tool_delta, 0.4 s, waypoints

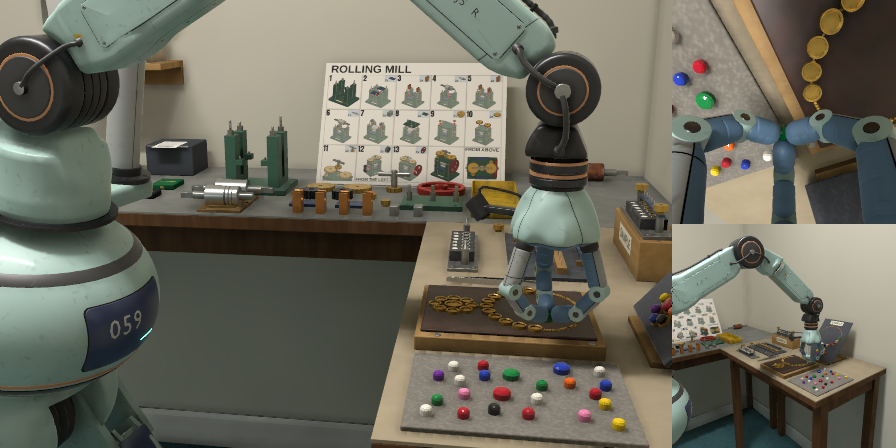R 231 324 824, 0 100 0, 91 0 42, 6, tips 0 -12 132, 9 5 132, -9 5 132. Camera 367, 0 25 97, 100 1 0

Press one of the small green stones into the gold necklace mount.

R581547500500501500494t500509494i489493491m511493491
